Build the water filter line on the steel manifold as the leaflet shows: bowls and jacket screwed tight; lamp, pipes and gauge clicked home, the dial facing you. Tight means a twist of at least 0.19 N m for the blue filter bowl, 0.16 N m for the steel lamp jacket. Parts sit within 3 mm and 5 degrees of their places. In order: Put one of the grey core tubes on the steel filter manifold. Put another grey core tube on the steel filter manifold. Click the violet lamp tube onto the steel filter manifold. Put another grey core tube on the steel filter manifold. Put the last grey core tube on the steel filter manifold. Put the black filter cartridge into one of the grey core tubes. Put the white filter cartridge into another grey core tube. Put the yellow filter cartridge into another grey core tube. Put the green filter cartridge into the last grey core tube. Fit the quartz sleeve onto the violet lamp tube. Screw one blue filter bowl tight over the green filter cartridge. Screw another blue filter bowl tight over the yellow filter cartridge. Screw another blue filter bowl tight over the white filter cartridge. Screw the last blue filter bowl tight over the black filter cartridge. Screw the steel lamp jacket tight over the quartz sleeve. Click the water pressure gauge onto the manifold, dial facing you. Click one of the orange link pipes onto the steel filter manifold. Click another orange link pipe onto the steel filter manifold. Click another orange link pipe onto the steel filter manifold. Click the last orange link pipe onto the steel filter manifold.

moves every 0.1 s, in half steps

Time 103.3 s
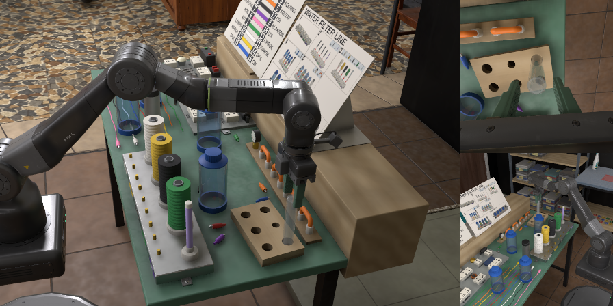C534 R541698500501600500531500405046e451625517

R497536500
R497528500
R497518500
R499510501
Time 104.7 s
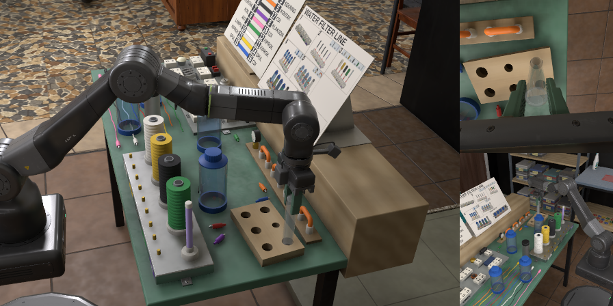C534 R541703500500600500531500405027e452626517

R496450501
R492442500
R483434496
R472432493
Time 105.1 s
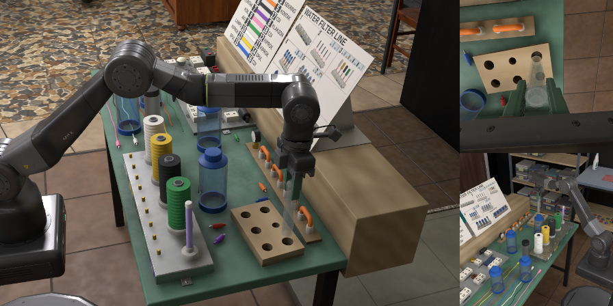C534 R540691500501600500531500405027e449622517

R459432491
R450436489
R436438486
R424438482
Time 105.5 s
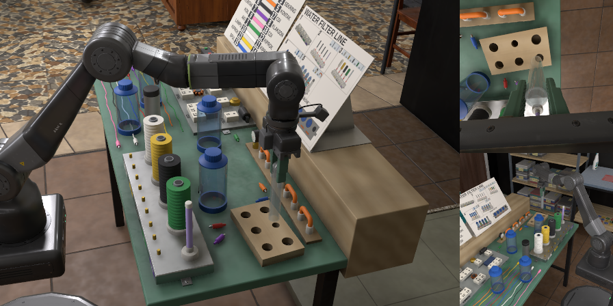C534 R529677497501600500531500405027e438612516

R415440480
R408444479
R403448480
R402450478
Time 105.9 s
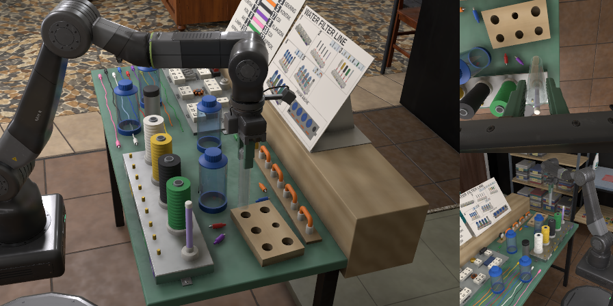C534 R510665492501600501531500405027e419599515

R408452479
R415454480
R424462482
R436468486
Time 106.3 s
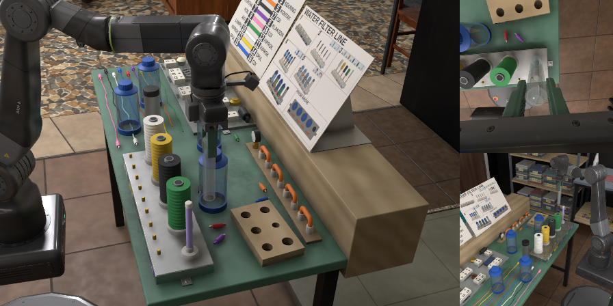C534 R491656488501600501531500405027e402591514

R447480489
R458492490
R473506494
R487514498
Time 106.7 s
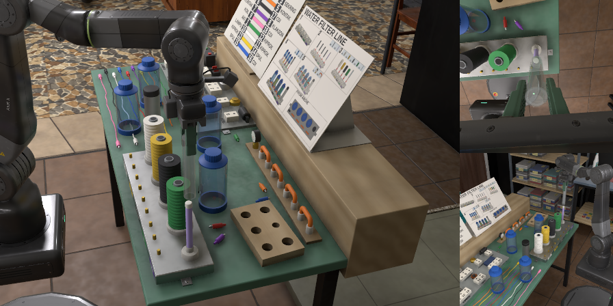C534 R482654485501600501531500405027e394588514

hold
R499502501
hold
hold
R499504501499500501500
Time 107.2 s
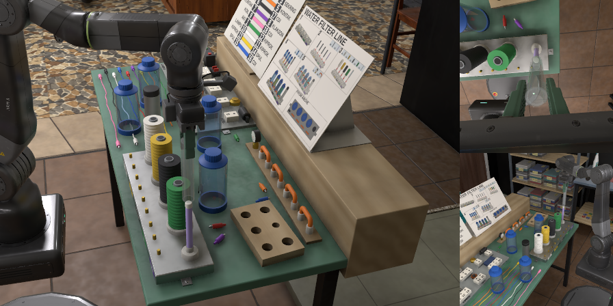C534 R482655485500600500531500405027e394588514

R499510501
R497514503
R497514503
R499514501
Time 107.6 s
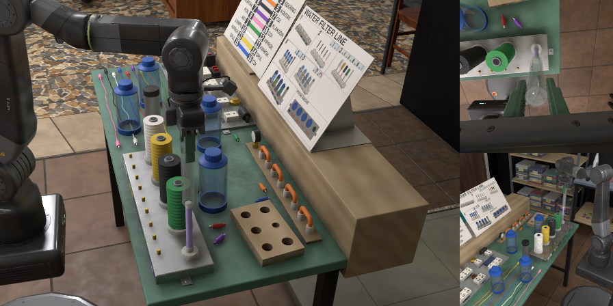C534 R482658485500600500531500405027e395588514

R499518501
R499530501
R499542501
R499560501
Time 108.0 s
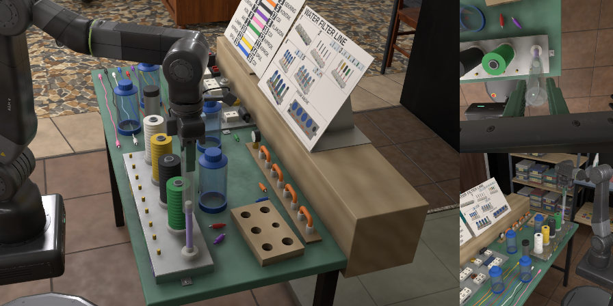C534 R482665486500600500531500405027e396589514

R497572500
R497572500
R497564500
R499554501
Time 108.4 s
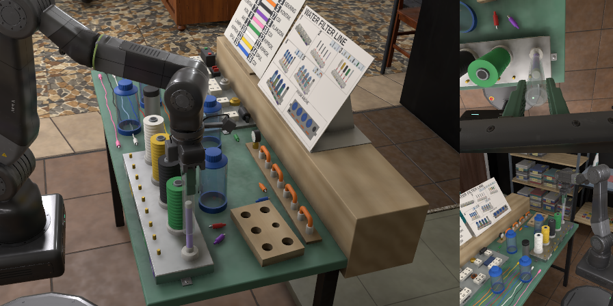C534 R482681485500600500531500405027e400590513

R499544501
R499530501
R499520501
R499510501
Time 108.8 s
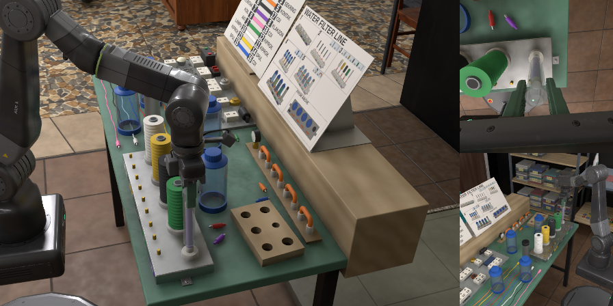C534 R482689485500600500531500405027e403591513

hold
hold
hold
R497504500500500497500
R496512498
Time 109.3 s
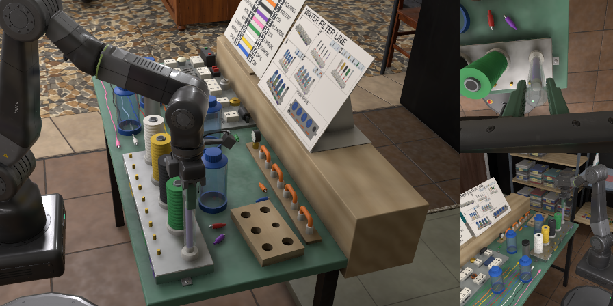C534 R482690485501600500531500405027e403591513

R494514500
R499514501
R499514501
R499514501
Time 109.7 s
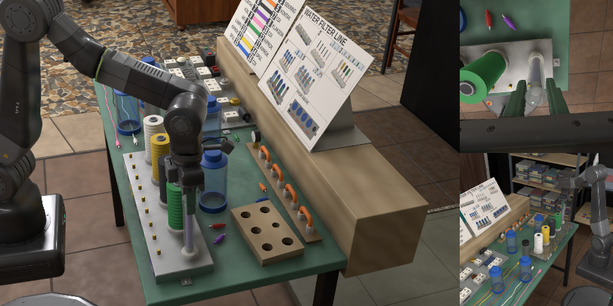C534 R482693485501600500531500405027e404592513

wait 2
R497498500
hold
R499500501500500500519
R499498501
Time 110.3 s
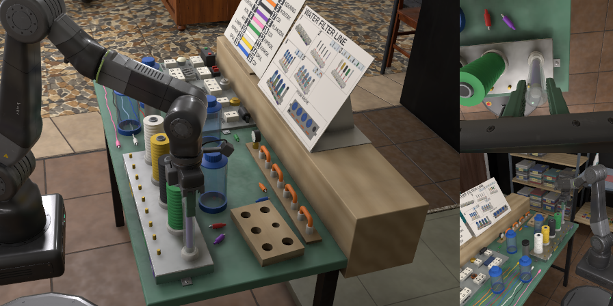C534 R482695485501600500531500405027e405592513

hold
hold
hold
hold
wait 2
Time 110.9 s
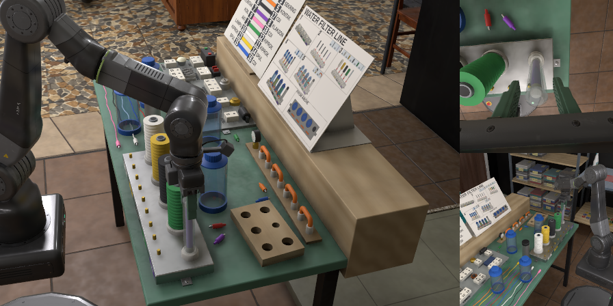C534 R482694485501600500531500405046e404592513

R499484501
R499468501
R497454500
R497448503500500500524
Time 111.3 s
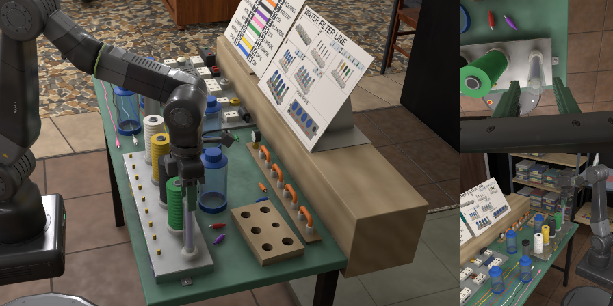C534 R482687485501600500531500405046e402591513

R500454508
R502466520500496500500
R506480543500484500500
R513490564500470500500
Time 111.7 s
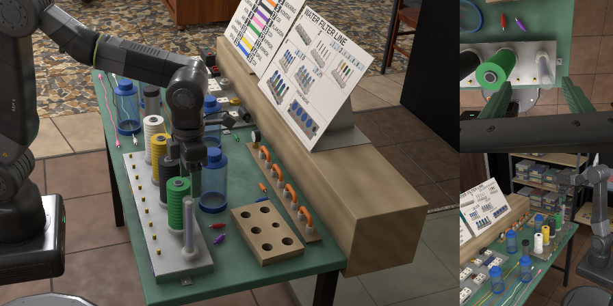C534 R483681492501600500539500408070e399590515

R517498584500452500500
R519502599500438500500
R521504603500432500500
R521504603500432500500
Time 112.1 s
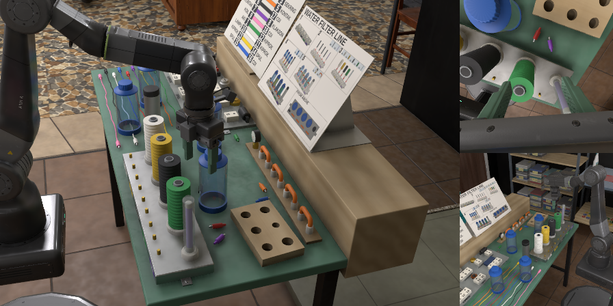C534 R488681513501600500576499436070e400590521

R519504599501434501500
R517504596503438500500
R516504586501444499500
R513504574501454499500
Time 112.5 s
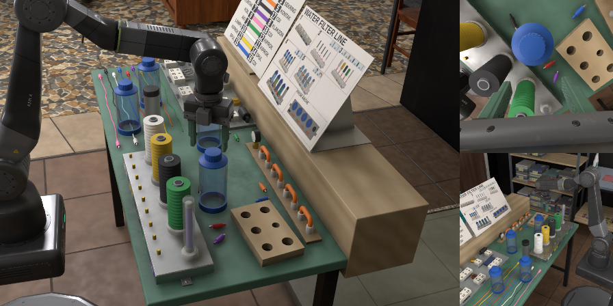C534 R491682533500600500597500476070e404592527

R513508559501468501500
R508514544500482500500
R503516527501492499500
R501514513
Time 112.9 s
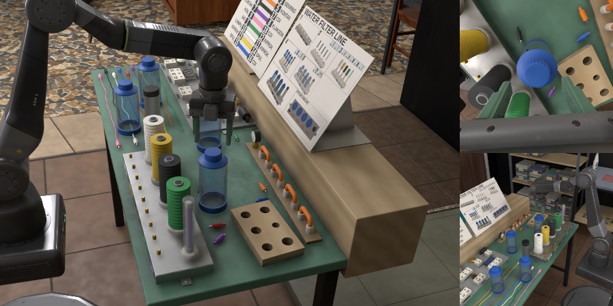C534 R493686542500600501599500488070e407593531

R500508503
R499502501
hold
hold
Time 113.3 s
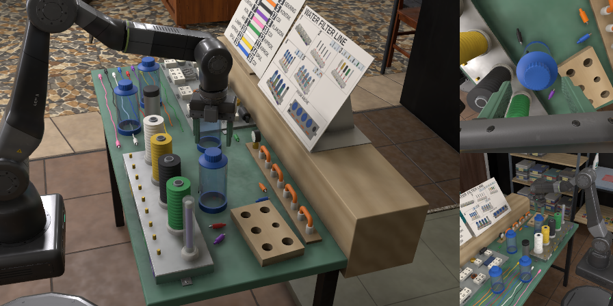C534 R493686543500600501599500488070e408594531

hold
hold
R497498497
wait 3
R499512499
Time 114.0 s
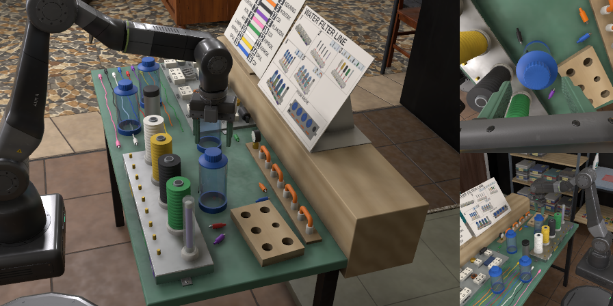C534 R493687542500600501599500488070e408594531

R500528500
R500538500
R497538500499500499500
R497530500
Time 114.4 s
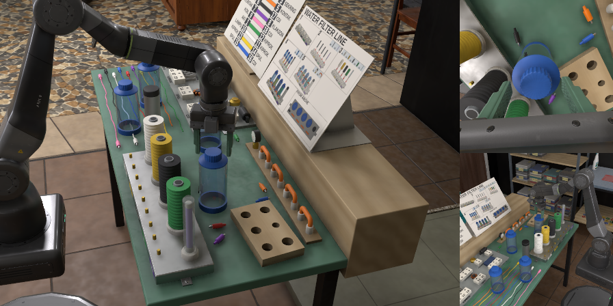C534 R493695542500600500599500488070e411595532

R497522500
R499510499500500500500
hold
R497498500
R497498500500500500466
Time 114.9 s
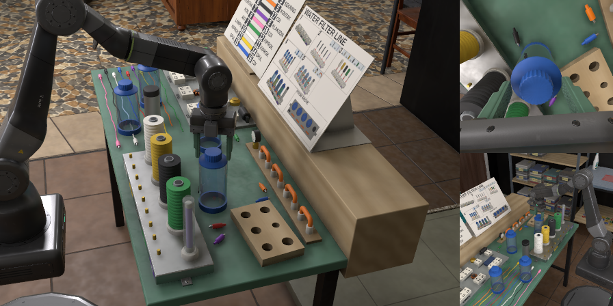C534 R493697542500600500599500488070e412596533

hold
hold
hold
hold
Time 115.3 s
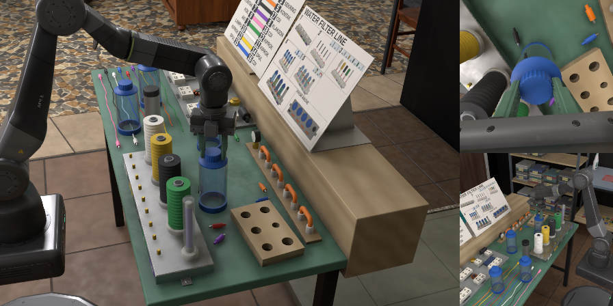C534 R494697542500600500599500488043e412596533

hold
hold
R497500500500500500492
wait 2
R499484499500500500490
R499464499500498500500
R499438501500488500500
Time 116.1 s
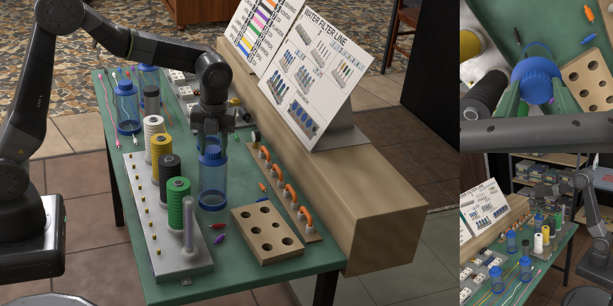C534 R494694542500600500599500489042e410595532

R497420500500476500500
R497410497500458500500
R496406493501446499500
R493410490500442500500
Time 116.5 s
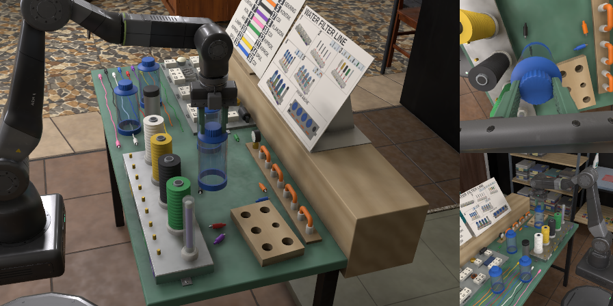C534 R493675542500600500598500518042e404592530

R488416484500444500500
R485424478500446500500
R480430469500448500500
R475438463500450500500
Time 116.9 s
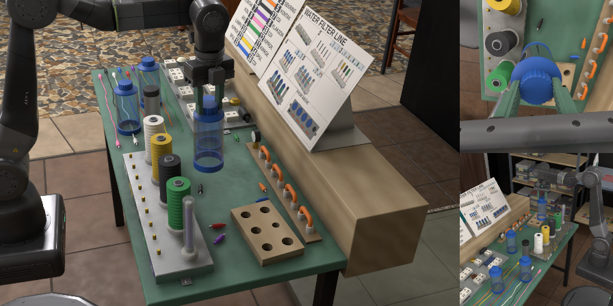C534 R490658537499600500582500557042e399590527

R472446458501452499500
R467456452500452500500
R464462446500452500500
R462468440500448500500
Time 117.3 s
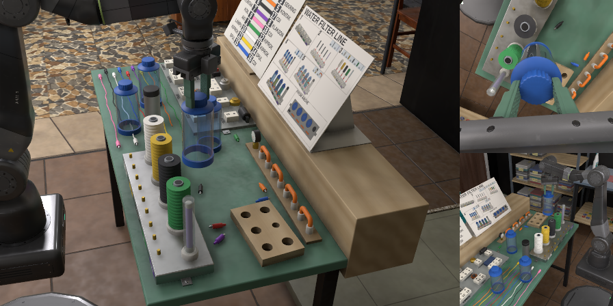C534 R484648526500600501556500583042e391588523

R458474436499448499500
R462486440499456499500
R467498449500468500500
R476514462499480501500
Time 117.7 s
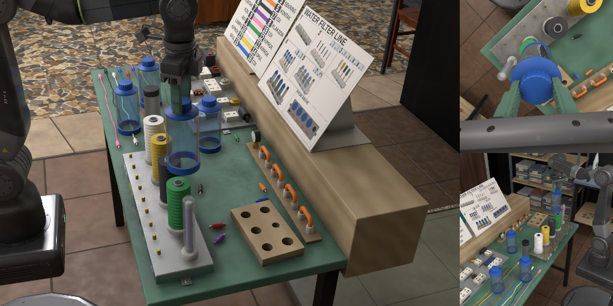C534 R476645513500600500526500597042e384586520

R483524475500488500500
R489528488500494500500
R496522496
R497510500
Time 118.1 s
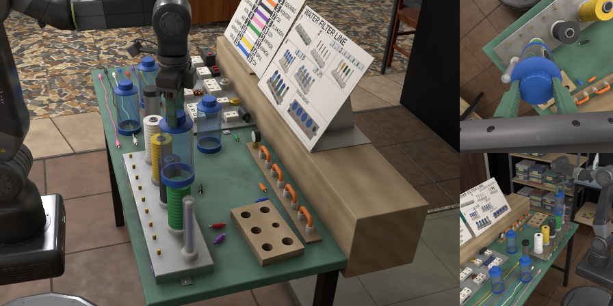C534 R474651510500600500520500598042e382586519

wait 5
R499498501
hold
hold
R500508503
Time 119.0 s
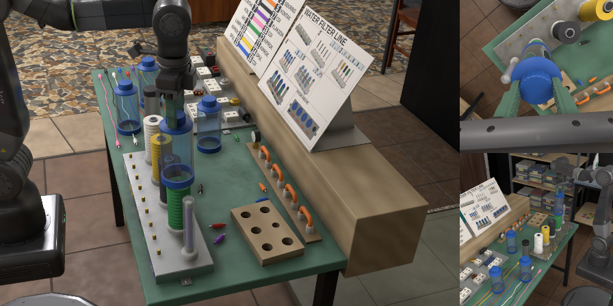C534 R474651510500600500520500598042e382586519

R500520503
R499530501
R499536499
R499552499
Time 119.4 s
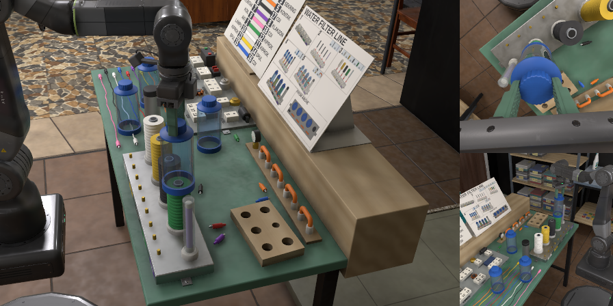C534 R474658510500600500520500598042e383586519

R499568501
R499574501
R499572501
R497562500
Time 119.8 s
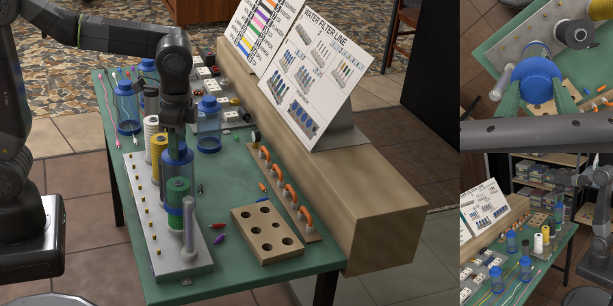C534 R474674510500600500520500598042e387587520

R497552500
R497538500
R499528501
R499522501
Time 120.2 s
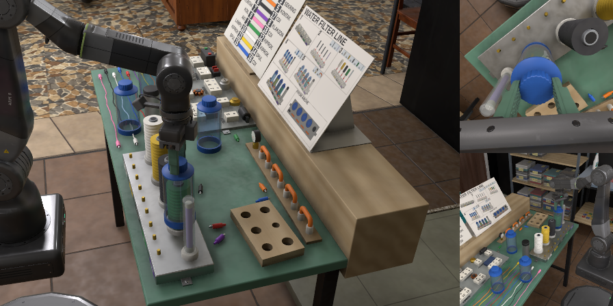C534 R474683510500600500520500598042e390587520

R497518500
R499514499
R500512500
R499506501
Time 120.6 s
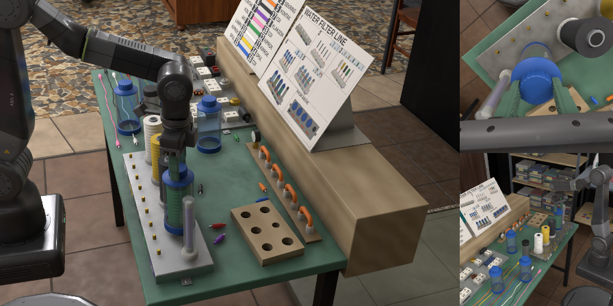C534 R474687510500600500520500598042e392588520

hold
hold
R500502500500546500500
R500502500500592500500
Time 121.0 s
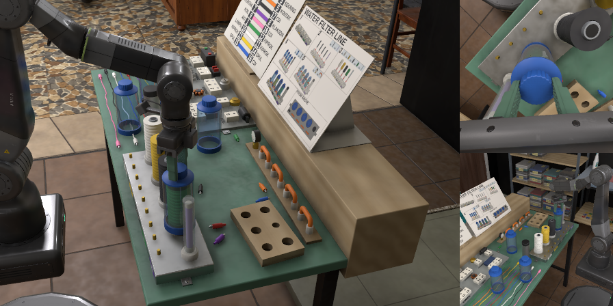C534 R474687510500600500543500590042e392588520

R500502500500608500500
R499502501500608500500
R499502501500610500500
R499502501500610500500
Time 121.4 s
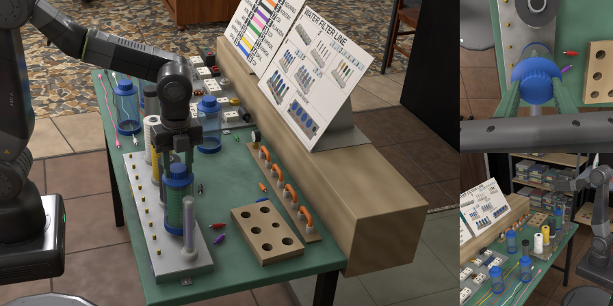C534 R474687510500600500595500530042e392588520

R499502501500610500500
R500502500500610500500
R500502500500610500500
R500502503500610500500
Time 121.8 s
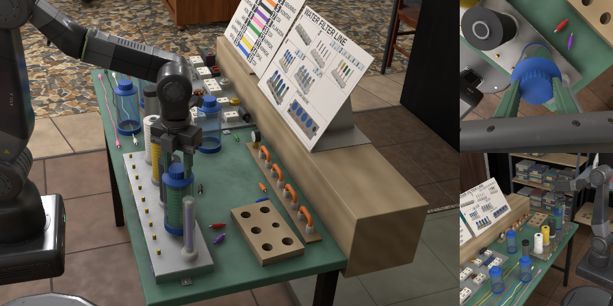C534 R474687510500600500587500450042e392588520

R500502503500608500500
R501502501500608500500
R501502501500610500500
R501502501500610500500
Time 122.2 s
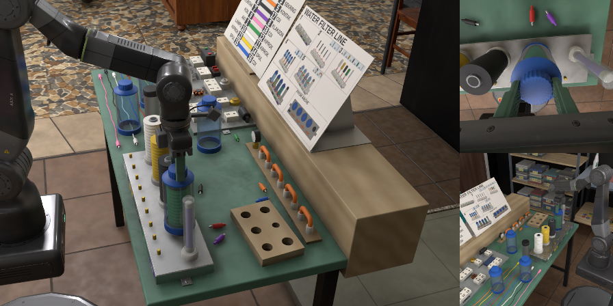C534 R474688510500600500522500402042e392588520

R501502501500610500500
R501502501500610500500
R501502501500610500500
R501502501500608500500
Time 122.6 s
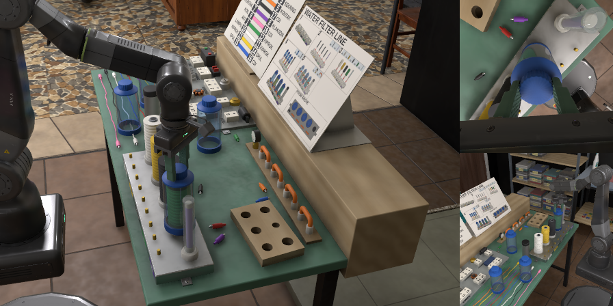C534 R474688510500600500443500418042e392588520

R501502501500608500500
R501502501500610500500
R500502500500610500500
R500500500500610500500
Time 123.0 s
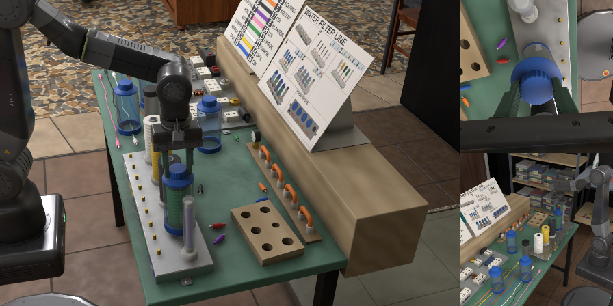C534 R474688510500600500401500486042e392588520

R500500500500610500500
R500500500500608500500
R500500500500608500500
R500500500500608500500
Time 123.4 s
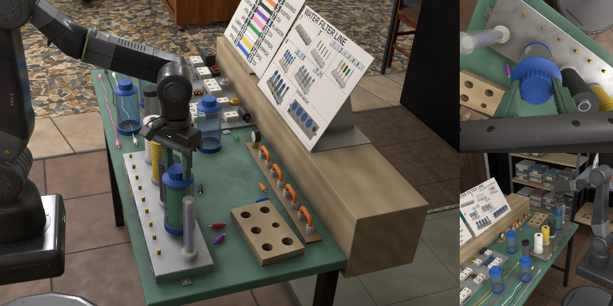C534 R474688510500600500423500564042e392588520

R500500500500608500500
R500500500500600500500
R500500500500562500500
R500500500500522500500
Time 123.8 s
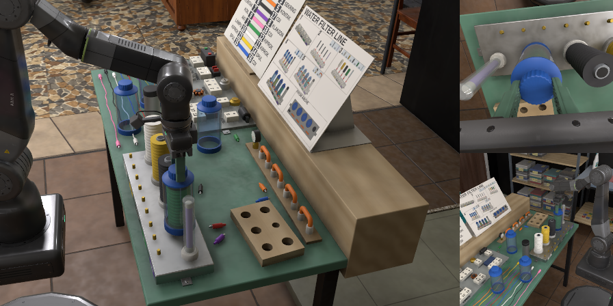C534 R474688510500600500471500596042e392588520

hold
hold
R500500500500500500511
hold
hold
